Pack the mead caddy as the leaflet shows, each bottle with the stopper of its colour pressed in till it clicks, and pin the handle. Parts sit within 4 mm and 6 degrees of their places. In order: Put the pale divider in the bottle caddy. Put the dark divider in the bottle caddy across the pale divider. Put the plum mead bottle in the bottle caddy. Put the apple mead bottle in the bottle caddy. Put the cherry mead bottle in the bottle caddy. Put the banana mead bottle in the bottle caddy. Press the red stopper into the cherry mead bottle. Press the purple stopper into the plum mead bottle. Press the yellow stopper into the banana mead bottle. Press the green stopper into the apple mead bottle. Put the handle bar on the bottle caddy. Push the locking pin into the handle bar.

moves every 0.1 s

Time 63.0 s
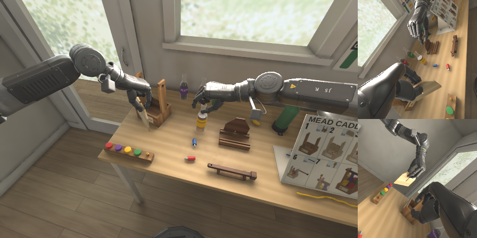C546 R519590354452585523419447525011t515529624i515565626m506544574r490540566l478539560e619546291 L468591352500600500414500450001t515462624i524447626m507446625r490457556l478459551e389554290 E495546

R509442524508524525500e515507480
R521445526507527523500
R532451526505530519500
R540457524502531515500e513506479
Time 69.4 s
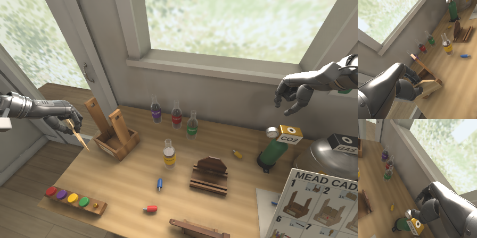C546 R577574332500600500474500597011t515529624i515565626m506544574r490540566l478539560e635551255 L412598332502600503429503429001t515462624i524447626m507446625r490457556l478459551e363556243 E495546

B521481500
B512489500
hold
hold
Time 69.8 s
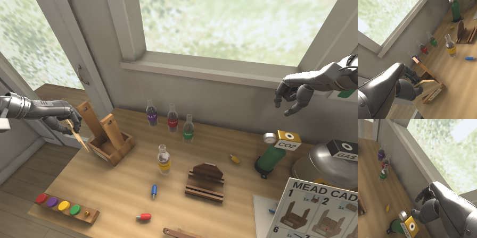C546 R576574332500600500474500597011t515529624i515565626m506544574r490540566l478539560e635551256 L412598331502600503429504429001t515462624i524447626m507446625r490457556l478459551e363556242 E495546

hold
hold
hold
hold
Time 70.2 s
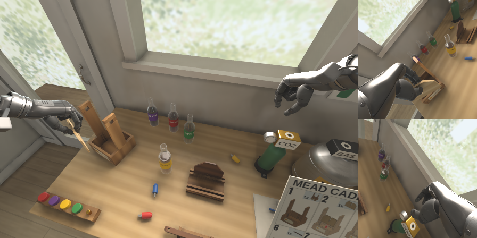C546 R577574333500600500474500597011t515529624i515565626m506544574r490540566l478539560e636551257 L412598332502600503429504429001t515462624i524447626m507446625r490457556l478459551e364556244 E495546

hold
hold
hold
L501520506501508500500
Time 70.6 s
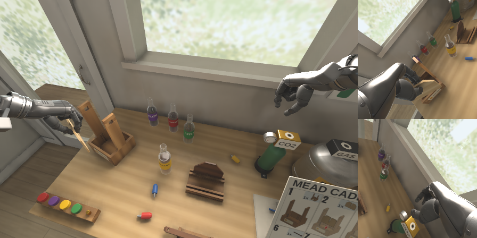C546 R577574333500600500474500597011t515529624i515565626m506544574r490540566l478539560e636551257 L412598332502600503429504430001t515462624i524447626m507446625r490457556l478459551e364556244 E495546

L504541514501514500500
L510549524501515500500
L515540532501510500500
L521528536
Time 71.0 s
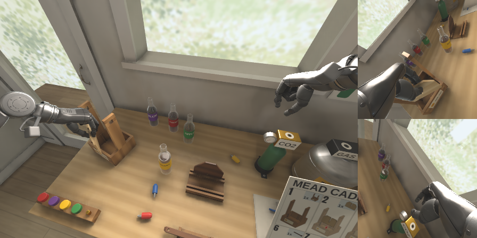C546 R577574333500600500474500597011t515529624i515565626m506544574r490540566l478539560e636551256 L417616343503600503417505444001t515462624i524447626m507446625r490457556l478459551e367562255 E495546

L522517536501499500500
L519508528501497500500
L512504519e509500518
L506500509e505497511
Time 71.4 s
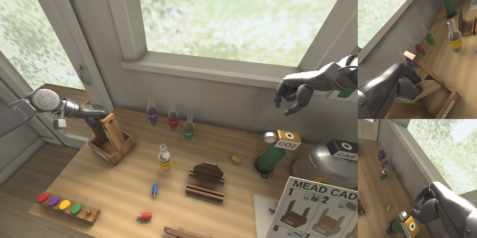C546 R577574332500600500474500597011t515529624i515565626m506544574r490540566l478539560e636551256 L423621353503600504419505442001t515462624i524447626m507446625r490457556l478459551e373566267 E495546

L501499503501499500500e501499502
hold
hold
hold
hold
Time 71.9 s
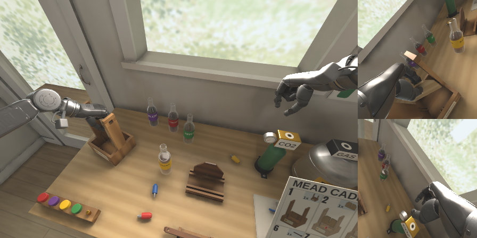C546 R577574333500600500474500597011t515529624i515565626m506544574r490540566l478539560e636551256 L423620354503600504419505441001t515462624i524447626m507446625r490457556l478459551e373566268 E495546

hold
L501500500500492500500
L501501500500484500500
L501501500500480500500
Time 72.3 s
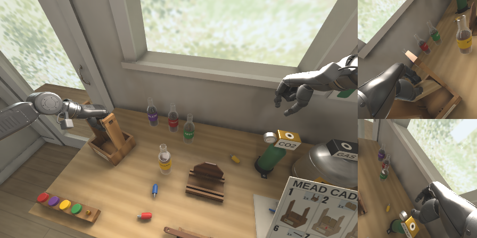C546 R577574332500600500474500597011t515529624i515565626m506544574r490540566l478539560e636551256 L424621354503600505428505431001t515462624i524447626m507446625r490457556l478459551e372565267 E495546

L501501500500480500500
L501502501500482500500
L502502501500485500500
L501501501500489500500
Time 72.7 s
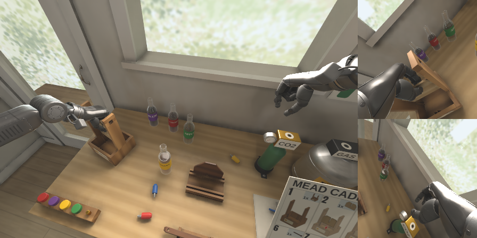C546 R577574333500600500474500597011t515529624i515565626m506544574r490540566l478539560e636551256 L424622355501600505447505416001t515462624i524447626m507446625r490457556l478459551e371564266 E495546

L500500500500492500500
hold
hold
hold
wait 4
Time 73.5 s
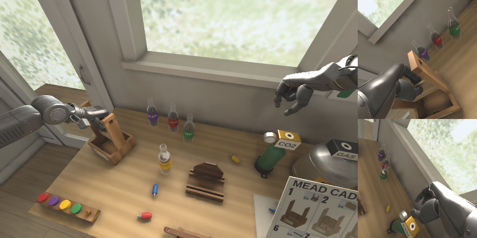C546 R577574333500600500474500597011t515529624i515565626m506544574r490540566l478539560e636551256 L424622355501600505451505413001t515462624i524447626m507446625r490457556l478459551e371564265 E495546

L501503500499499500500
L502506500499499501500
L501509500
L500508500
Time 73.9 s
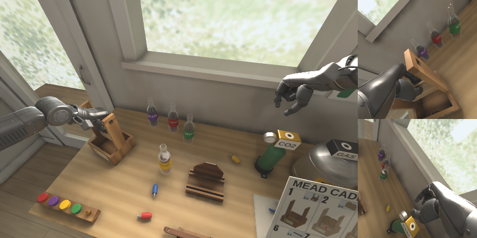C546 R577574333500600500474500597011t515529624i515565626m506544574r490540566l478539560e636551256 L425625355500600504452504412001t515462624i524447626m507446625r490457556l478459551e372565266 E495546

L500506499
hold
hold
hold
hold
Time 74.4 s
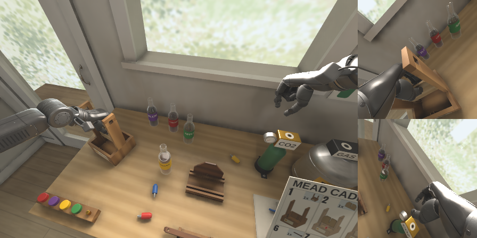C546 R577574333500600500474500597011t515529624i515565626m506544574r490540566l478539560e636551256 L425626355500600504452504413001t515462624i524447626m507446625r490457556l478459551e372566266 E495546

L500510499
L499522499
L499529499e503507503
L499526499
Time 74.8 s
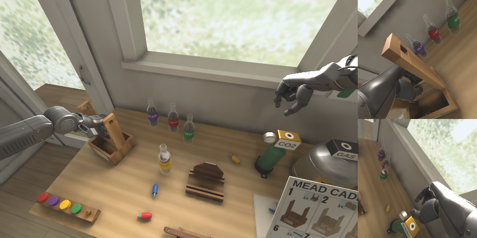C546 R577574333500600500474500597011t515529624i515565626m506544574r490540566l478539560e636551256 L424634355500600504452503413001t515462624i524447626m507446625r490457556l478459551e373568267 E495546

L500519500
L500513499t501490497i500504499m499504498
L500505500
L500501499
